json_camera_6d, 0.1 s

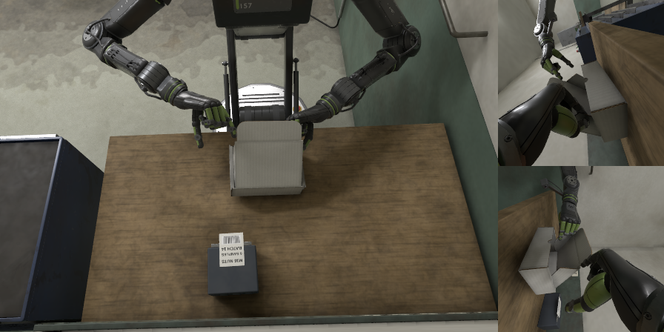R -82 -73 876, 31 94 12, 91 -26 -31, 56, tips 15 -3 124, 15 93 127, 6 44 74, -10 40 66, -21 40 59. L 121 -40 924, -22 97 -11, 96 24 13, 0, tips 15 -32 124, 18 -46 124, 6 -45 63, -10 -43 56, -22 -42 51. Base. Camera 1774, -4 -39 -92
{"right": {"position": [-0.082, -0.073, 0.876], "rotation": [0.264, -0.206, 0.942, 0.913, -0.263, -0.314], "gripper": 0.056, "thumb": [0.015, -0.003, 0.124], "index": [0.015, 0.093, 0.127], "middle": [0.006, 0.044, 0.074], "ring": [-0.010, 0.040, 0.066], "little": [-0.021, 0.040, 0.059]}, "left": {"position": [0.121, -0.040, 0.924], "rotation": [-0.152, 0.077, 0.985, 0.963, 0.237, 0.130], "gripper": 0.000, "thumb": [0.015, -0.032, 0.124], "index": [0.018, -0.046, 0.124], "middle": [0.006, -0.045, 0.063], "ring": [-0.010, -0.043, 0.056], "little": [-0.022, -0.042, 0.051]}, "base": [0.000, 0.000, 0.000]}

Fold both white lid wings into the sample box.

{"right": {"position": [-0.080, -0.071, 0.872], "rotation": [0.352, -0.405, 0.844, 0.883, -0.155, -0.443], "gripper": 0.074, "thumb": [0.015, -0.010, 0.124], "index": [0.016, 0.113, 0.120], "middle": [0.006, 0.044, 0.074], "ring": [-0.010, 0.040, 0.066], "little": [-0.021, 0.039, 0.060]}, "left": {"position": [0.119, -0.039, 0.927], "rotation": [-0.151, 0.069, 0.986, 0.962, 0.238, 0.130], "gripper": 0.000, "thumb": [0.021, -0.050, 0.118], "index": [0.021, -0.031, 0.116], "middle": [0.006, -0.045, 0.063], "ring": [-0.011, -0.043, 0.056], "little": [-0.021, -0.041, 0.051]}, "base": [0.000, 0.000, 0.000]}
